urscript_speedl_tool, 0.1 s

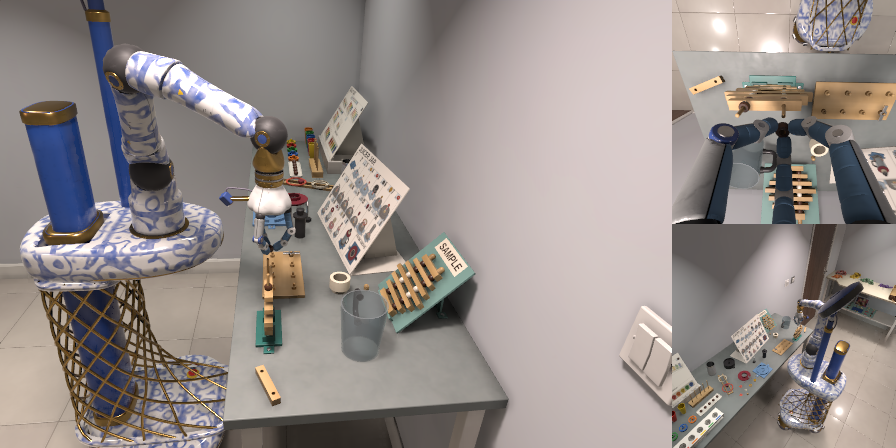R -121 491 853, 0 100 -1, 36 1 93, 13, tips 0 -16 145, 12 7 144, -12 7 144. Base. Camera 701, 2 45 89, 100 -5 0

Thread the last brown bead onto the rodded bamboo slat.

speedl(in_tool([0.028, -0.011, 0.060, 0.00, 0.00, 0.00]), a=5)
rq_move(255)
set_thumb([0.000, 0.000, 0.000])
set_index([0.000, 0.000, 0.000])
set_middle([0.000, 0.000, 0.000])
set_base([0.000, 0.000, 0.00])
